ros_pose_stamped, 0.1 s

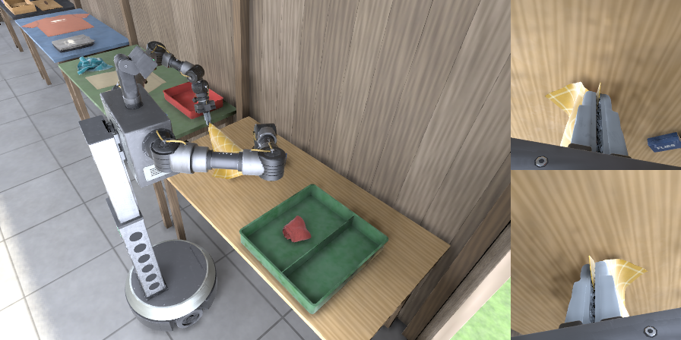R 486 -193 192, -1 34 -94, -100 0 1, 2. L 485 285 193, -2 -34 -94, 100 0 -2, 2. Base. Camera -176 -1219 1252, 41 63 -66, 84 -54 1
right_pose: {position: {x: 0.4860, y: -0.1925, z: 0.1920}, orientation: {x: -0.697, y: 0.696, z: 0.126, w: 0.118}}
right_gripper: {position: 0.0018}
left_pose: {position: {x: 0.4854, y: 0.2846, z: 0.1932}, orientation: {x: 0.696, y: 0.697, z: -0.129, w: 0.118}}
left_gripper: {position: 0.0024}
base: {forward: 0.0000, left: 0.0000, turn_left: 0.000}

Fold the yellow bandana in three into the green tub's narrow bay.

right_pose: {position: {x: 0.5271, y: -0.1935, z: 0.1508}, orientation: {x: -0.696, y: 0.697, z: 0.123, w: 0.121}}
right_gripper: {position: 0.0000}
left_pose: {position: {x: 0.5275, y: 0.2856, z: 0.1520}, orientation: {x: 0.695, y: 0.697, z: -0.126, w: 0.121}}
left_gripper: {position: 0.0007}
base: {forward: -0.0001, left: 0.0000, turn_left: 0.000}
